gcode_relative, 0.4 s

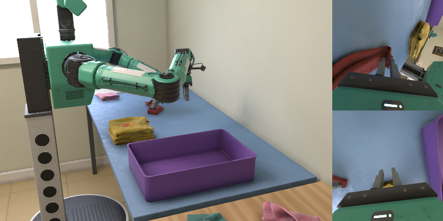R 575 -212 210, 8 0 -100, -18 -98 -2, 23. L 521 176 34, -56 -57 -60, -42 -43 80, 14. Base. Camera -58 -1732 740, 31 89 -34, 94 -33 -2

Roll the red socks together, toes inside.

T2 G91 G1 X-1.9 Y-2.4 Z3.9 A0.0 B0.1 C-0.1 S19.8
